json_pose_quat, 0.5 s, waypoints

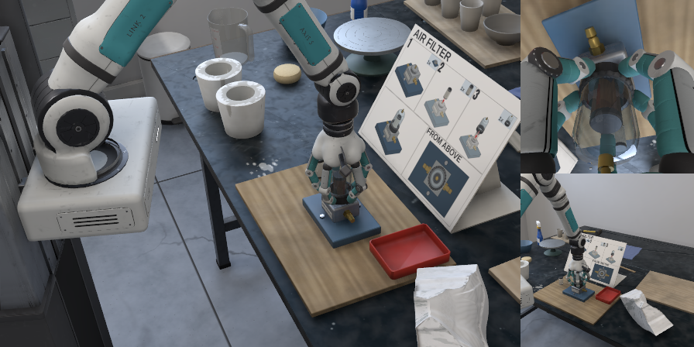R 514 161 892, 0 0 -100, -60 80 0, 50, tips 0 -33 146, 31 -10 146, 19 26 146, -19 28 146, -32 -11 146. Camera 385 -1021 1825, -2 80 -59, 100 -3 -8
{"arm": {"position": [0.514, 0.161, 0.892], "rotation": [0.001, 0.315, -0.949, 0.001], "gripper": 0.050, "thumb": [0.000, -0.033, 0.146], "index": [0.031, -0.010, 0.146], "middle": [0.019, 0.026, 0.146], "ring": [-0.019, 0.028, 0.146], "little": [-0.032, -0.011, 0.146]}}

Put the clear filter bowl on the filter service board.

{"arm": {"position": [0.515, 0.162, 0.896], "rotation": [0.001, 0.726, -0.687, -0.002], "gripper": 0.035, "thumb": [0.000, -0.017, 0.139], "index": [0.008, -0.003, 0.135], "middle": [0.005, 0.008, 0.136], "ring": [-0.005, 0.007, 0.135], "little": [-0.011, -0.003, 0.136]}}
